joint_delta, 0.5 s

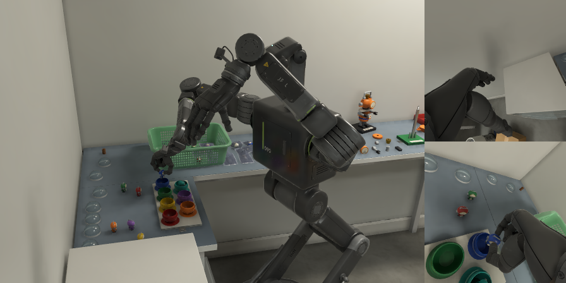R joints 99 80 -115 136 -135 97 -55, 332 -399 75, 1 0 -100, 41 -91 1, 8, tips 18 30 106, 18 63 108, 6 44 66, -10 42 58, -22 41 53. L joints 129 37 -73 81 86 -105 44, 483 198 517, 0 0 -100, -100 0 0, 96, tips 15 12 123, 21 -106 124, 4 -106 125, -13 -107 122, -28 -104 102. Torso joints 272. Base. Camera 1013 1034 952, -49 -76 -42, -84 54 0

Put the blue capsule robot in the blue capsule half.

R487494493492489489509492t500502499i501497498m500500500r500500500l500500500 B500500500
